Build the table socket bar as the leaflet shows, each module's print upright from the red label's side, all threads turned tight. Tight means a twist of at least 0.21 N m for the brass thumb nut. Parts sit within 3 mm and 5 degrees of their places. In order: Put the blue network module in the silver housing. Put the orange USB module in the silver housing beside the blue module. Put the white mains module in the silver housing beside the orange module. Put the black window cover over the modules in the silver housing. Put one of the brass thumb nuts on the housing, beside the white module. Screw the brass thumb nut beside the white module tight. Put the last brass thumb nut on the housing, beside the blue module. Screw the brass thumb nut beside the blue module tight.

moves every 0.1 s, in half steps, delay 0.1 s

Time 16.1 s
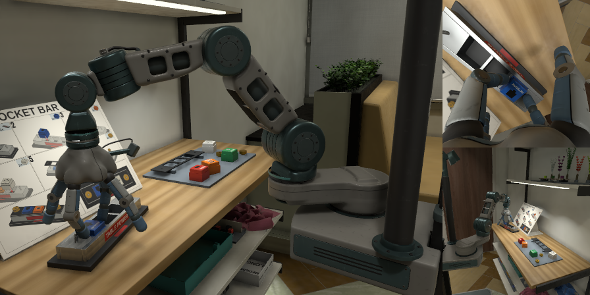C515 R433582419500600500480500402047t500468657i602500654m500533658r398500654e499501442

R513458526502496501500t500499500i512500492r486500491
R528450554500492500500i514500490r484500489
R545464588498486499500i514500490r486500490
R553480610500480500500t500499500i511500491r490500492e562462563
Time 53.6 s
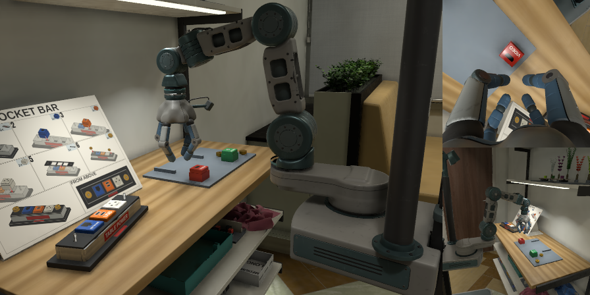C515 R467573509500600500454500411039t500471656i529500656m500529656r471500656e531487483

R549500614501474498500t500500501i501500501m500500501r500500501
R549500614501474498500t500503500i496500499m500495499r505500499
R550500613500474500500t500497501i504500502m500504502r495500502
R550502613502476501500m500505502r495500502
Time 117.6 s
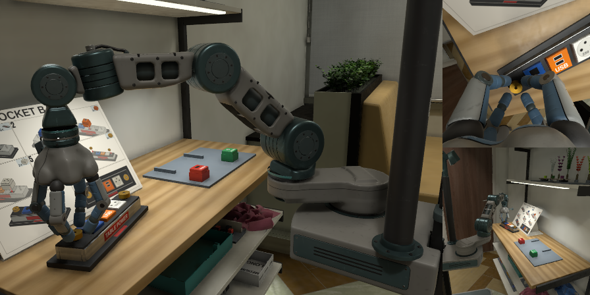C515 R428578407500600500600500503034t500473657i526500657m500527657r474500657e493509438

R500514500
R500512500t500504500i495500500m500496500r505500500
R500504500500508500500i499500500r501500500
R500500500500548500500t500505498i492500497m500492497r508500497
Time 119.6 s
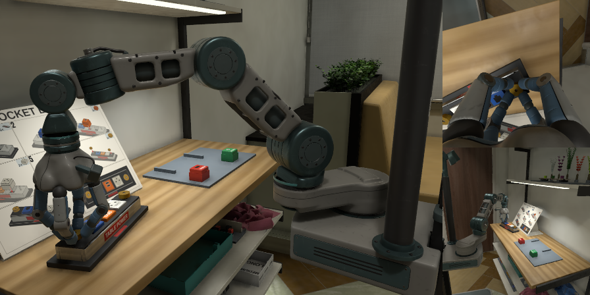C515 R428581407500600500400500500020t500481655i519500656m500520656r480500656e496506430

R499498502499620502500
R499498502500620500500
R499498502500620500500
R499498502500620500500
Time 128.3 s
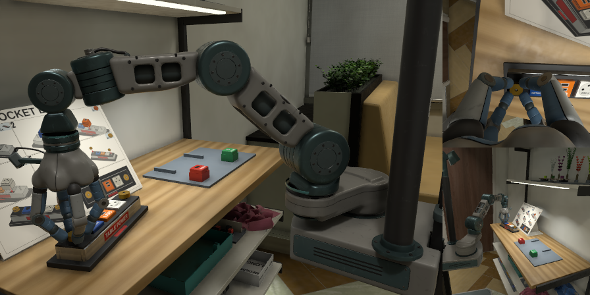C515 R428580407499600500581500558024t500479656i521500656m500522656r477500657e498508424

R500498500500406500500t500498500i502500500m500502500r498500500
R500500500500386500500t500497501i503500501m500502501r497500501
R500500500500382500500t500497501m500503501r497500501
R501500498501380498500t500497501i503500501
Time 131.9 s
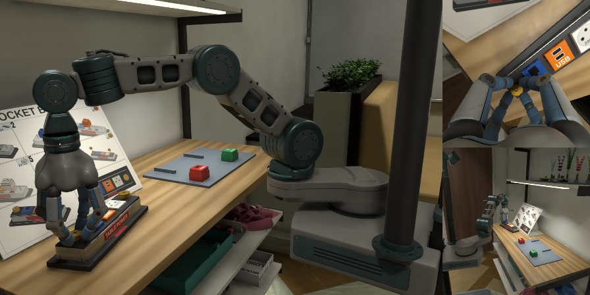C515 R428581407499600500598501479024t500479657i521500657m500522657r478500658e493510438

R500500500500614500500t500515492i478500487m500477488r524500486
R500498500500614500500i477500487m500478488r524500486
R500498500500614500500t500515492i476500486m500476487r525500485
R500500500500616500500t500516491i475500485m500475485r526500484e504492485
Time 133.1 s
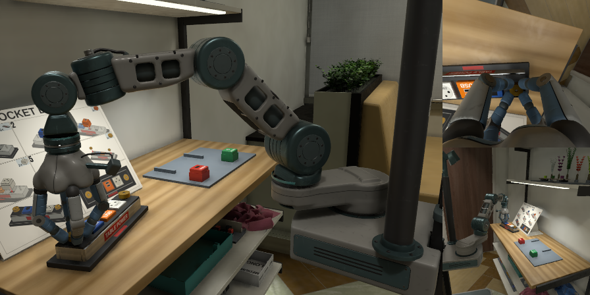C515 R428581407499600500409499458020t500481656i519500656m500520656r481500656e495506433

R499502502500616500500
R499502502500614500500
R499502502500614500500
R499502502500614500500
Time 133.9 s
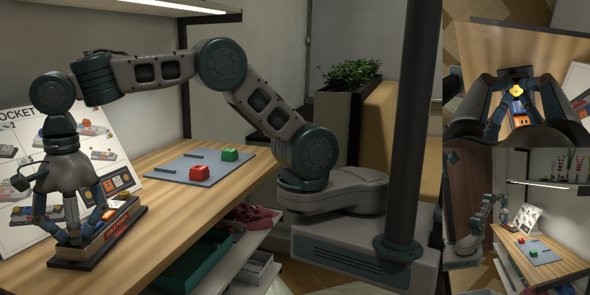C515 R428581407500600500467500594020t500481656i519500656m500520656r480500656e496507428

R499504502500528500500
hold
hold
R499504502500534500500
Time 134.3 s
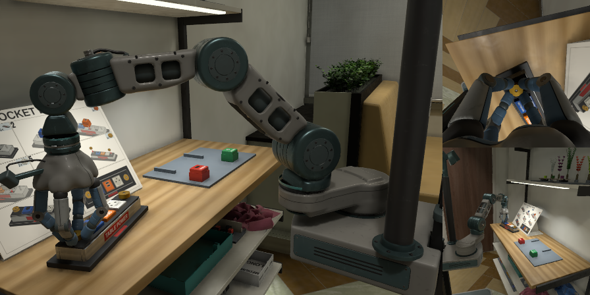C515 R428581407500600500487500599020t500481656i519500656m500520656r480500656e497507427

R499504502500562500500
R499504502500550500500
hold
hold
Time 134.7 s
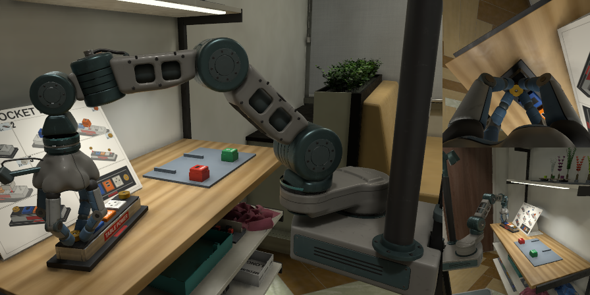C515 R428581407500600500516500599020t500481656i519500656m500520656r480500656e497507427

hold
Rt500509496i486500493m500486493r515500492
R499502502t500499500i499500500m500499500r499500500
Rt500498500i502500500m500502500r498500500
Rt500496500i504500500m500504500r496500500
Rt500490500i512500500m500511500r490500500
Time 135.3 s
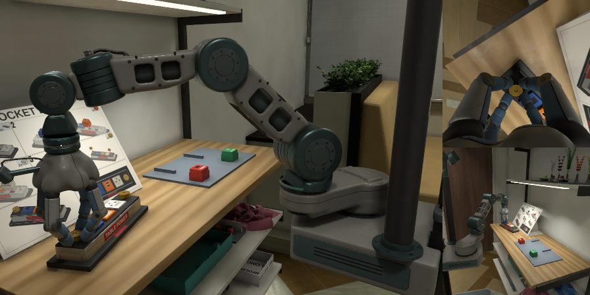C515 R428581407500600500517500599024t500478656i521500657m500521656r478500657e497507427

Rt500481501i519500501m500520501r481500500
Ri516500501m500522501r479500500
Rt500491501m500524503r482500500
Rm500524503r495500500
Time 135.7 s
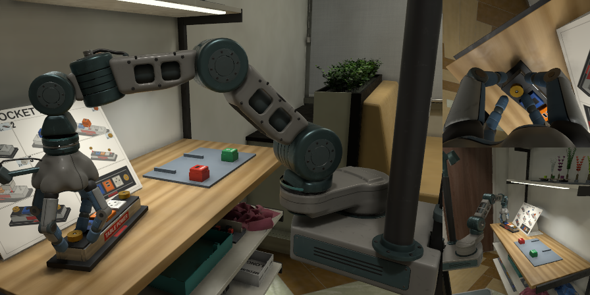C515 R428581406499600500517500598049t500461657i537500657m500529654r460500657e497507427

Rm500524504r502500501
R502504507m500525504
R502500507m500526505r504500500
R502482510m500527505r502500500
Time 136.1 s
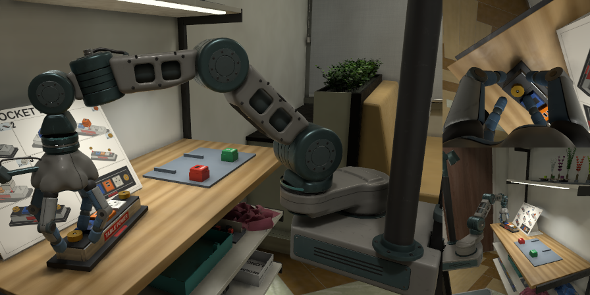C515 R428581406499600500517500599054t500461658i539500657m500534654r459500658e497507426

R502454510m500527505
R503424505m500505502
R513402500m500487500e513490497
R525414504m500482499e520480504
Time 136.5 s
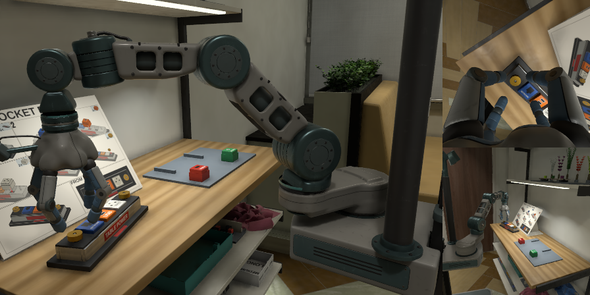C515 R428569408499600500518500598077t500461658i539500657m500557659r460500658e498506428

R539448509e533466516
R537480509
R521494506m500497499
R504500501
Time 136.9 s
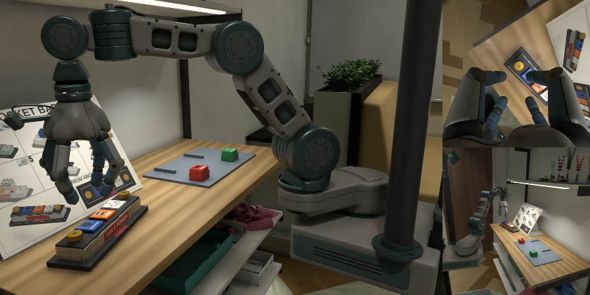C515 R435559409499600500518500598061t500461658i539500657m500541658r460500658e504500430

hold
hold
hold
hold
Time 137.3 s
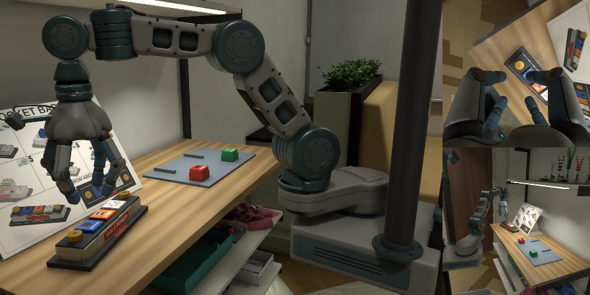C515 R435559409500600500517500598060t500461658i539500657m500540657r460500658e504499430

hold
hold
hold
hold
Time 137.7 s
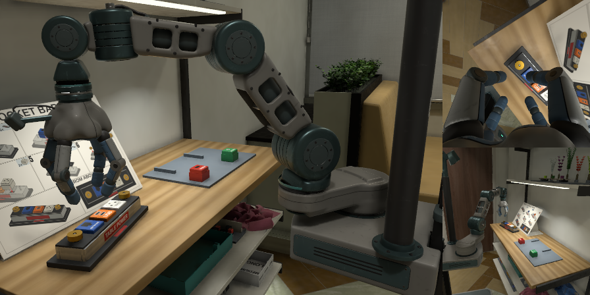C515 R435559409500600500517500598060t500461658i539500657m500540657r460500658e504500430

hold
hold
hold
hold
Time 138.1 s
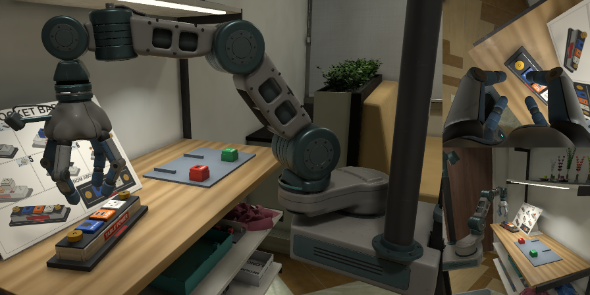C515 R435559409500600500517500598060t500461658i539500657m500540657r460500658e504500430

done
